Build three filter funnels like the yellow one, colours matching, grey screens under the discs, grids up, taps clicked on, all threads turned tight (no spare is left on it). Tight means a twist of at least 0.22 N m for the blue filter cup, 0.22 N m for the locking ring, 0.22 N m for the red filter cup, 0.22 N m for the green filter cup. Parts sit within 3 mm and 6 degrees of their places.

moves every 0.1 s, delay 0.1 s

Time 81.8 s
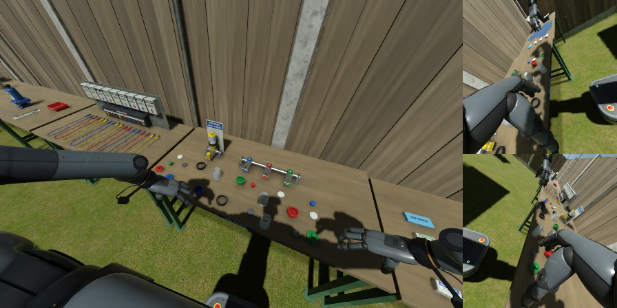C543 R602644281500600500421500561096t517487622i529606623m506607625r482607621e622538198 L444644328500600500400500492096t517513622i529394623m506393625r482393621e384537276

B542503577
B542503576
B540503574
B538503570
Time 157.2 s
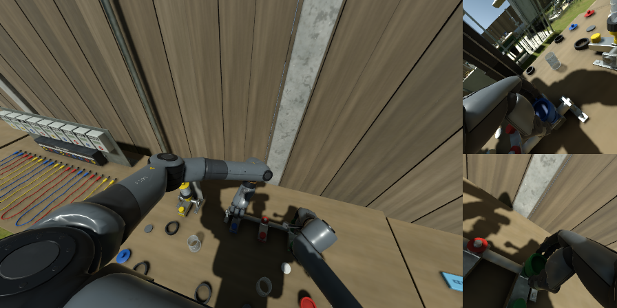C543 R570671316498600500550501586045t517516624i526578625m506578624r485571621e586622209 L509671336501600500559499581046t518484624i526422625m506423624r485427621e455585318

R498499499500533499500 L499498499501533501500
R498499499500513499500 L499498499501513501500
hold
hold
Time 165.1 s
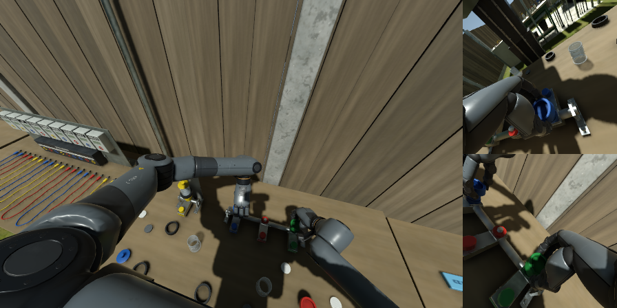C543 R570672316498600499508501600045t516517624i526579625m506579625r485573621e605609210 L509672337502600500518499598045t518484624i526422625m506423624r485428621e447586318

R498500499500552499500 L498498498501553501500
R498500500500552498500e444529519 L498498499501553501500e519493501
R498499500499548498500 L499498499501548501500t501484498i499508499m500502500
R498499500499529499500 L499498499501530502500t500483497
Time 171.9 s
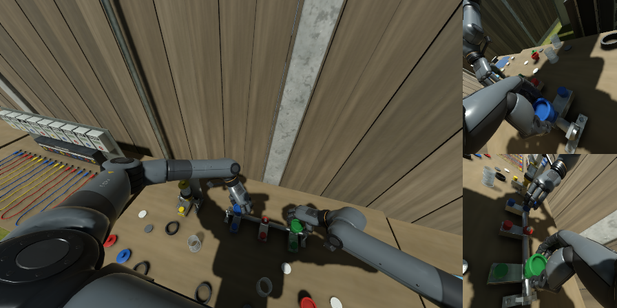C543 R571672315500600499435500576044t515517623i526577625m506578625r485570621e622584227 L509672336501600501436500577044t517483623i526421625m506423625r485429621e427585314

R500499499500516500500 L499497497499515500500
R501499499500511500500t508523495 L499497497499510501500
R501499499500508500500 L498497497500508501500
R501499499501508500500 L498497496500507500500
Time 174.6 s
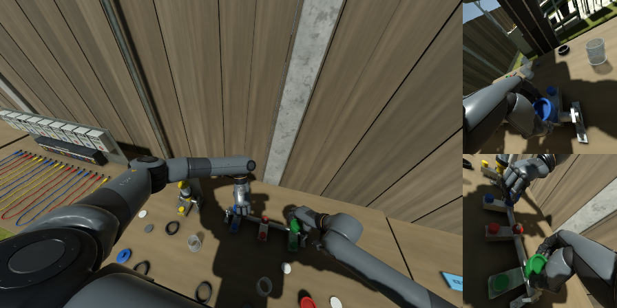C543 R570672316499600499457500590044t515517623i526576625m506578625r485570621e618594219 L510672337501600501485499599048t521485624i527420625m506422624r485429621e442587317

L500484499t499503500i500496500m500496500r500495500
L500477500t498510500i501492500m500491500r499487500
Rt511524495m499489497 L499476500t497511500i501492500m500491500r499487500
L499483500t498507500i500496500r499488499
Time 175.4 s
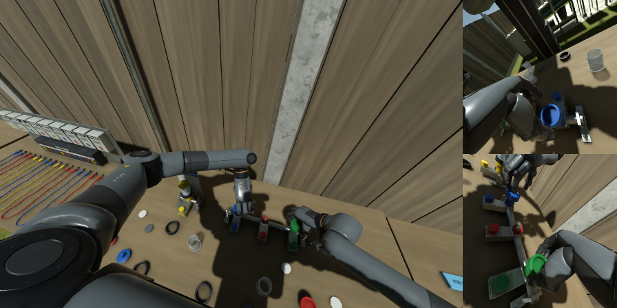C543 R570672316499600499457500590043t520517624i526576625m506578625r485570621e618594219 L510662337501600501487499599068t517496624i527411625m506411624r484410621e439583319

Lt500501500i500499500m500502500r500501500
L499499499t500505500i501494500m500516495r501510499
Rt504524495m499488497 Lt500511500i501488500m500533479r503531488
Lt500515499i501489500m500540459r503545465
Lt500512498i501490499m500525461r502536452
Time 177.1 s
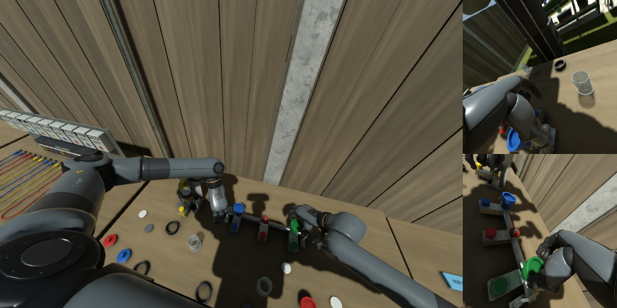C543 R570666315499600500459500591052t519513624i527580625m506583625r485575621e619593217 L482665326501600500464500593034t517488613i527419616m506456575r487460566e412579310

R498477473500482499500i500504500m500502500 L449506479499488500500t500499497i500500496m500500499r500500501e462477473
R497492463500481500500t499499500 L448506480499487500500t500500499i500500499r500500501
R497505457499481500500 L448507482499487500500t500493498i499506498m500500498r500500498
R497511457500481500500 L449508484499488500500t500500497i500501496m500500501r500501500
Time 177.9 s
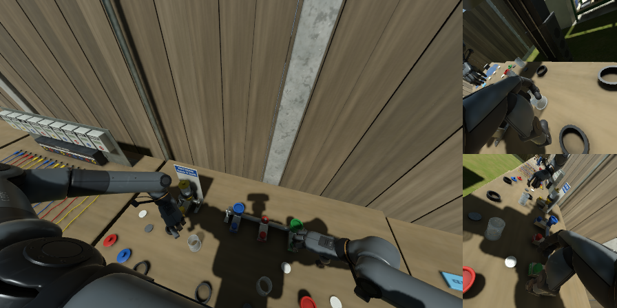C543 R568664285500600500418500557062t517507624i527586625m506587625r484586621e627567211 L438674316501600499432501573029t517485610i527422613m506456575r487460566e387563289

R497517460500481500500 L449520511500488500500t500500498i500500497m500500501r500500501e498504496
R497517459500481500500 L449520510500487500500t500498499i500502499m500500499r500500499
R497517459499481500500 L451520510500488500500t499503499i500497499m500500501r500500501
R497518460499481499500 L453521509500488500500t500503500i500498499
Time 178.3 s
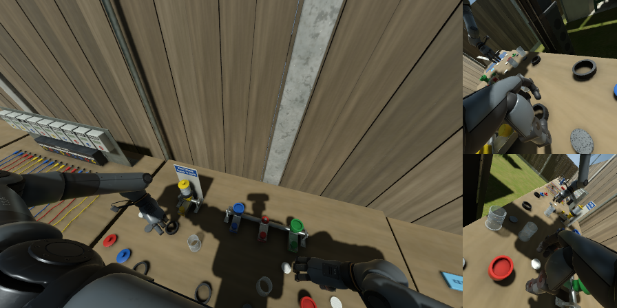C543 R567671267500600501405499533062t517507624i527586625m506587625r484586621e627563209 L417683321502600499420503559026t518483608i527424610m506456574r487460566e386565286

R497518467500484499500 L461520508500490500500
R498519475500488500500 L472519505500493500500
R499514486500492500500 L485513503500496501500
R500506495 L495506501
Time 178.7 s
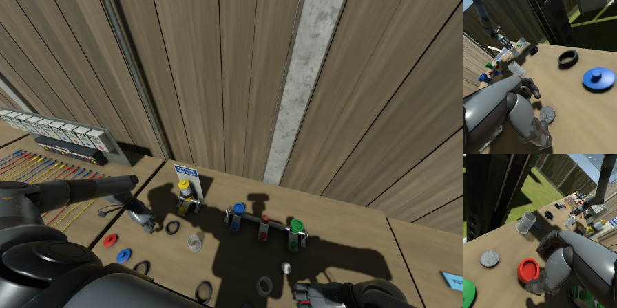C543 R566679254500600500401500512062t517507624i527586625m506587625r484586621e627565208 L402691323503600498412504548030t517485608i527422609m506456575r487460567e388574286

hold
hold
R501507500 L500499500
R501514501499500500500
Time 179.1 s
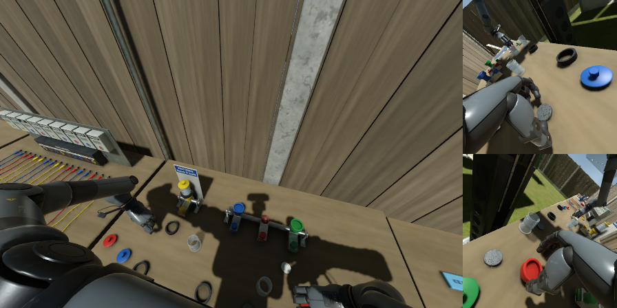C543 R566680254500600501401500510062t517507624i527586625m506587625r484586621e627566208 L402692323502600498412503548030t518486608i527422609m506456575r487460567e388575286

R501516501
R500514501
R500508500
hold
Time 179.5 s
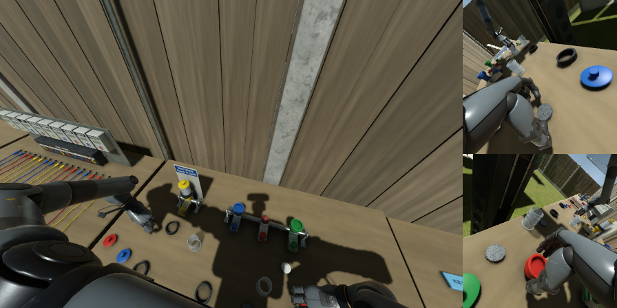C543 R566686254500600500401500510062t517507624i527586625m506587625r484586621e626571210 L402692323502600498412503548030t518486608i527422609m506456575r487460567e388575286

hold
hold
R500501500t499505500i500496500m500494500r501494500
Rt499511500i499490500m500488500r501489500
R500501500t500511500i499489500m500487500r501488500
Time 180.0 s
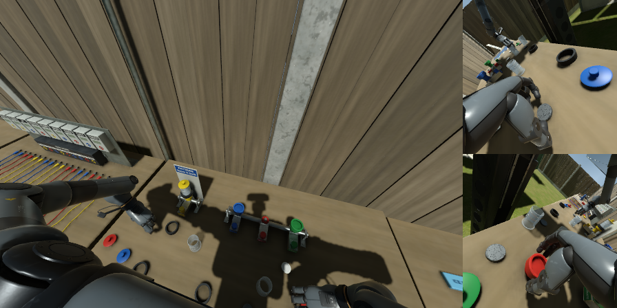C543 R566686254500600500401500510060t517508624i527585625m506585625r484585621e626571210 L402692324502600499412503548030t518486608i527422609m506456575r487460567e388575286

Rt500509500i499494500m500494499r500495500
Rt500499500i500499500m500498499r500495500
Rt501506499i500497499m500497498
Rt501512498i500494499m500495499
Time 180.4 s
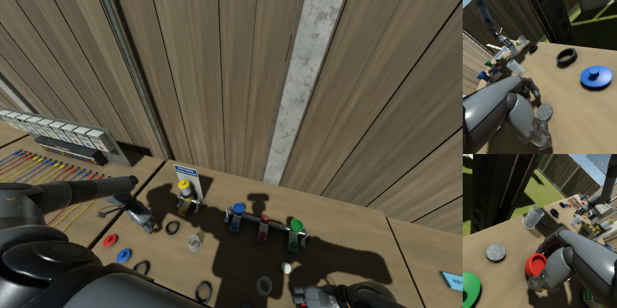C543 R566687254500600500401500510047t516514624i526578625m506577625r485574621e626572210 L402692324502600499412503548030t518486608i527422609m506456575r487460567e388575286

Rt501517498i499492499m500495499
hold
Rt501516497i499490498m500492498r500498500
hold
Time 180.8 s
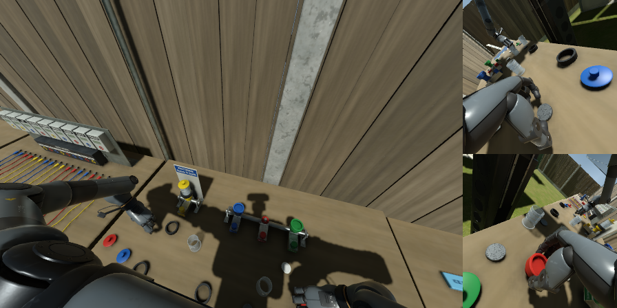C543 R566687254500600500401500510045t516516624i526577625m506577625r485571621e626572210 L402692324502600498412503548030t518486608i527422609m506456575r487460567e388575286

R500498500
R500492501
R498485505
R493482517500501500500
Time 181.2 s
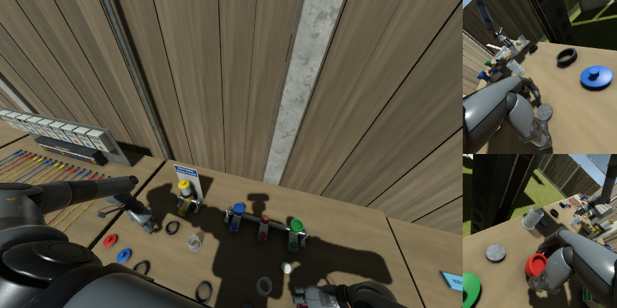C543 R566685254500600500401500510045t516515623i526576624m506577625r485570621e626571210 L402692324502600498412503548030t518486608i527422609m506456575r487460567e388575286

R489483531500502500500
R485485540500503500500
R483487545500504500500
R482487547500504500500
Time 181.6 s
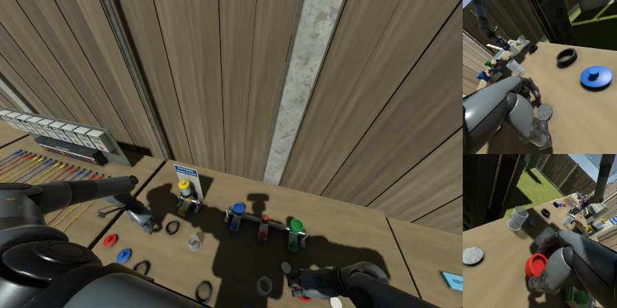C543 R562678266500600500401500513045t516515623i526576624m506577625r485570621e627572214 L402692324502600499412503548030t518486608i527422609m506456575r487460567e388575286

R482487546500504500500
R483487546501504500500
R482488545501503500500
R483488546500503500500e491513532
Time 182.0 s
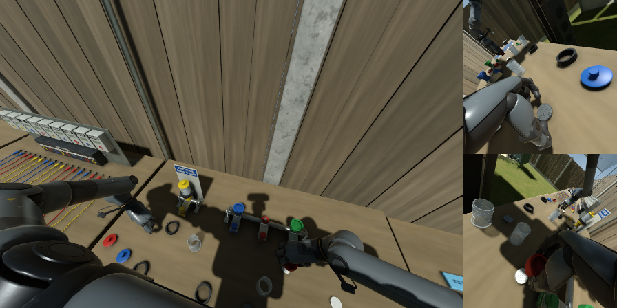C543 R554673286500600499402500519045t516515623i526576624m506577625r485570621e624580224 L402692324502600499412503548030t518486608i527422609m506456575r487460567e388575286

R483487547500504500500e489511534
R482487547501504500500
R482488545501504500500t503517498i499491499
R483489544500504501500
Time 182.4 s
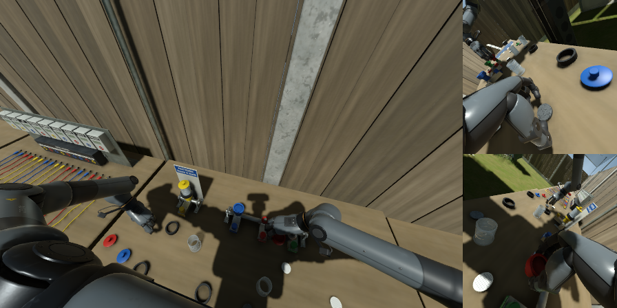C543 R547669306500600499403501524045t516515623i526576624m506577625r485570621e620586238 L402692323502600498412503548030t518486608i527422609m506456575r487460567e388575286

R484491541500503501500
R488497532501502500500
R492502522
R496503510501501500500
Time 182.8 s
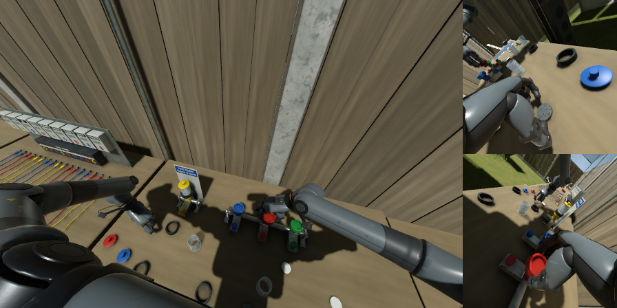C543 R540666323500600499404500528045t517515623i526577625m506577625r485570621e613590250 L402692323502600498412503548030t518486608i527422609m506456575r487460567e388575286

hold
R500500499
hold
R500500500
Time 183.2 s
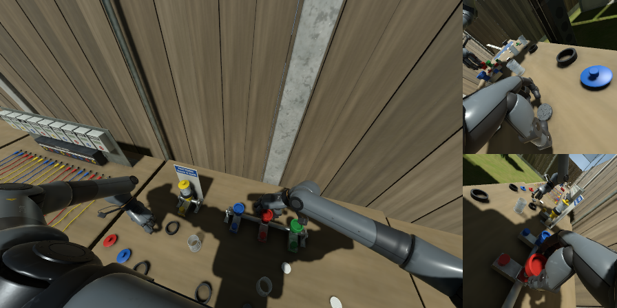C543 R539666326500600500404500529045t517515623i526577625m506577625r485570621e611591253 L402692324502600499412503548030t518486608i527422609m506456575r487460567e388575286

R501502500
R502504500t500516498m500493499
R503505500
R502505501
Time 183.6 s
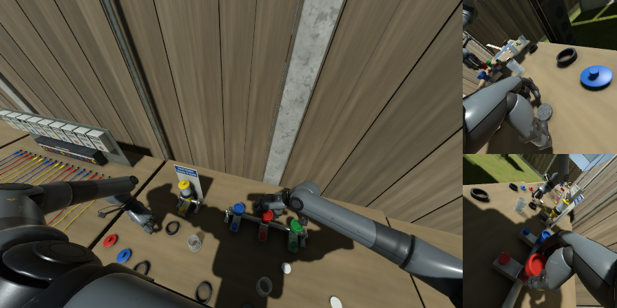C543 R540667326500600500404500529045t517515624i526577625m506577625r485570621e611591252 L402692323502600498412503548030t518486608i527422609m506456575r487460567e388575286

R501505501
R501505500
R501506500
R500505500
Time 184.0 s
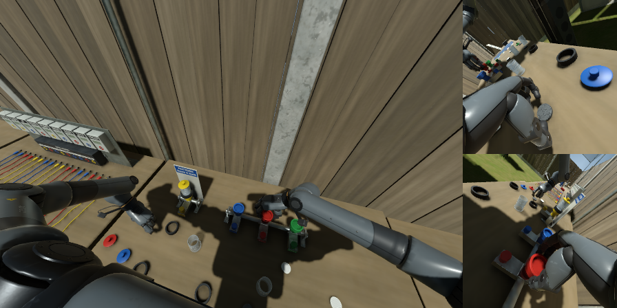C543 R540670326500600500404500529045t516515624i526576625m506577625r485570621e610592252 L402692324502600498412503548030t518486608i527422609m506456575r487460567e388575286

R500504500
R500503500t503517497
R500503500
R501504500
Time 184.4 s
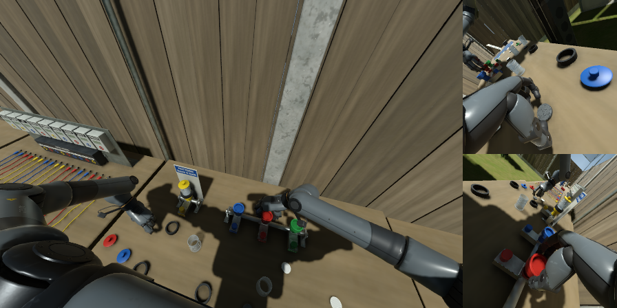C543 R540671326500600500404500529045t516515624i526576625m506577625r485570621e610593253 L402692324502600499412503548030t518486608i527422609m506456575r487460567e388575286

R500500500
hold
hold
hold
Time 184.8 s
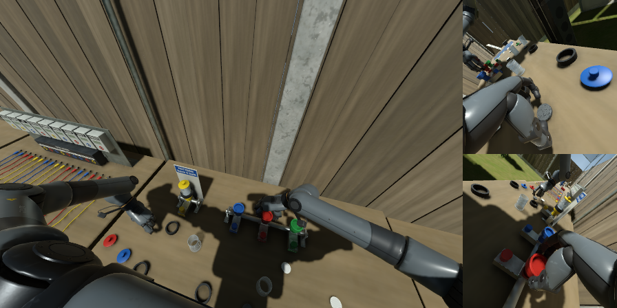C543 R540671326500600500404500529045t516515623i526577625m506577625r485570621e610593253 L402692324502600498412503548030t518486608i527422609m506456575r487460567e388575286

hold
hold
R501501500499519499500
R500501500499537500500e503518471
R500500499500545501500
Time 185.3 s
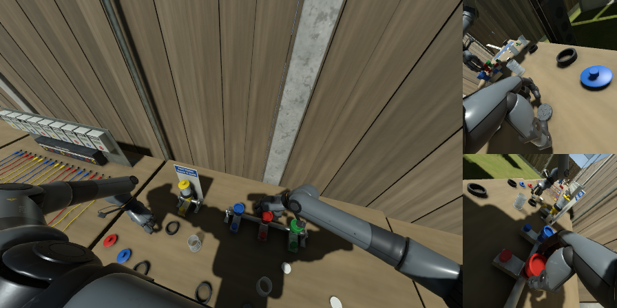C543 R540671326501600500408501538045t517515623i526577625m506577625r485570621e610593251 L402692323502600498412503548030t518486608i527422609m506456575r487460567e388575286

R500500500501547501500
R500501500501549500500
R500500501501550500500
R500500501500551500500
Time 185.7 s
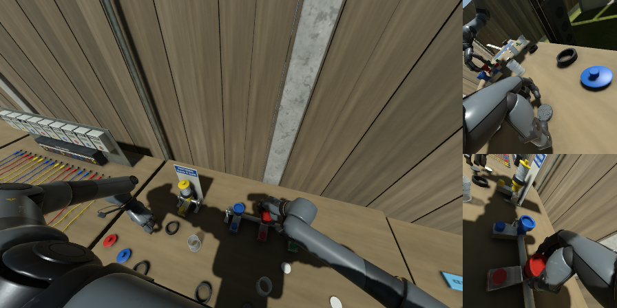C543 R540671326500600499451500587045t516515623i526577625m506577625r485570621e604609235 L402692324502600499412503548030t518486608i527422609m506456575r487460567e388575286

R500501501500551500500
R501501501500551500500
R501500501500551499500
R501501501500550499500e451512513
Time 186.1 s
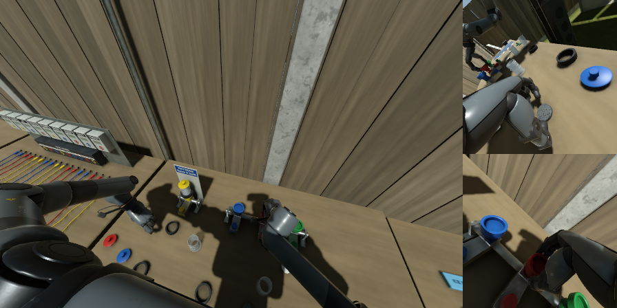C543 R540671327499600499523501597045t516515623i526577625m506577625r485570621e582624227 L402692324502600499412503548030t518486608i527422609m506456575r487460567e388575286

R500501501500550500500e469502527
R501500501500536499500e486497527
R501500501500516499500
hold
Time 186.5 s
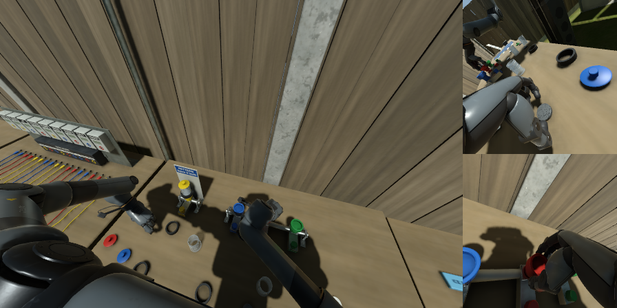C543 R540672327500600500578500563045t516515623i526576625m506577625r485570621e568627234 L402692324502600499412503548030t518486608i527422609m506456575r487460567e388575286

hold
R501500501500501500500t502511499i500494499m500495499
R501500501500502500500t500502500i500499500m500499500
R501500501500503500500t500499500i500501500m500501500r500501500
